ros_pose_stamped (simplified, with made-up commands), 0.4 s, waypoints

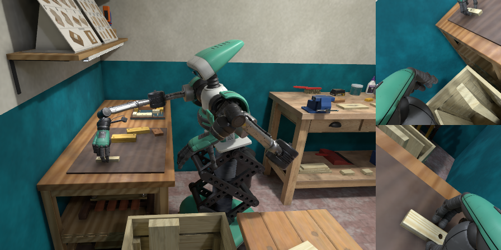R 644 85 30, -1 0 -100, 14 99 0, 30, tips 15 24 124, 24 70 125, 6 68 125, -10 40 66, -21 39 60. L 294 494 200, 1 0 -100, -95 31 -2, 96, tips 15 12 123, 21 -106 124, 4 -106 125, -13 -107 122, -28 -104 102. Base. Camera 506 1199 649, -22 -90 -38, -97 23 3
right_pose: {position: {x: 0.6440, y: 0.0849, z: 0.0300}, orientation: {x: -0.069, y: -0.998, z: 0.000, w: 0.004}}
right_gripper: {position: 0.0303}
right_thumb: {thumb_x: 0.0154, thumb_y: 0.0237, thumb_z: 0.1240}
right_index: {index_x: 0.0236, index_y: 0.0697, index_z: 0.1252}
right_middle: {middle_x: 0.0060, middle_y: 0.0682, middle_z: 0.1250}
right_ring: {ring_x: -0.0098, ring_y: 0.0401, ring_z: 0.0660}
right_little: {little_x: -0.0213, little_y: 0.0389, little_z: 0.0595}
left_pose: {position: {x: 0.2942, y: 0.4941, z: 0.1999}, orientation: {x: -0.589, y: 0.808, z: -0.006, w: 0.004}}
left_gripper: {position: 0.0960}
left_thumb: {thumb_x: 0.0151, thumb_y: 0.0120, thumb_z: 0.1231}
left_index: {index_x: 0.0211, index_y: -0.1057, index_z: 0.1242}
left_middle: {middle_x: 0.0040, middle_y: -0.1062, middle_z: 0.1253}
left_ring: {ring_x: -0.0125, ring_y: -0.1069, ring_z: 0.1215}
left_little: {little_x: -0.0281, little_y: -0.1044, little_z: 0.1022}
base: {forward: 0.0000, left: 0.0000, turn_left: 0.000}

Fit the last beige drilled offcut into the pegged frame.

right_pose: {position: {x: 0.6440, y: 0.0849, z: 0.0240}, orientation: {x: -0.069, y: -0.998, z: -0.001, w: 0.004}}
right_gripper: {position: 0.0198}
right_thumb: {thumb_x: 0.0154, thumb_y: 0.0276, thumb_z: 0.1240}
right_index: {index_x: 0.0236, index_y: 0.0636, index_z: 0.1252}
right_middle: {middle_x: 0.0060, middle_y: 0.0613, middle_z: 0.1251}
right_ring: {ring_x: -0.0099, ring_y: 0.0403, ring_z: 0.0657}
right_little: {little_x: -0.0215, little_y: 0.0389, little_z: 0.0598}
left_pose: {position: {x: 0.2938, y: 0.4938, z: 0.2001}, orientation: {x: -0.593, y: 0.805, z: -0.003, w: 0.004}}
base: {forward: 0.0000, left: 0.0002, turn_left: 0.000}
